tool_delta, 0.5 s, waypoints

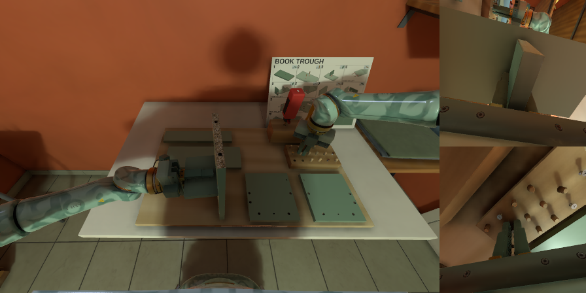R 308 488 387, -1 100 0, 86 1 -50, 6. L -28 389 225, 100 -2 9, -2 -100 0, 15. Base. Head 0 50. Camera 554, 0 77 64, 100 0 0

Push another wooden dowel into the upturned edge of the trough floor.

R499499476500500501494 L500495501501500500485 B501500500 E501500
